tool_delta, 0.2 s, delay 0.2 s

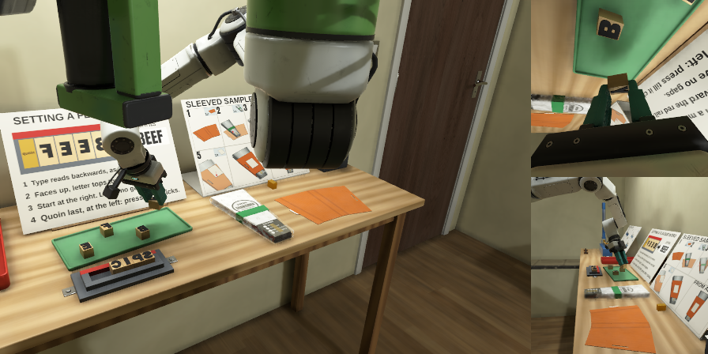R -251 453 888, 15 87 48, -95 0 30, 29. Base. Camera 539, 2 39 92, 100 -6 0

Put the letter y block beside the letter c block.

R589493437518499531491 B500500500
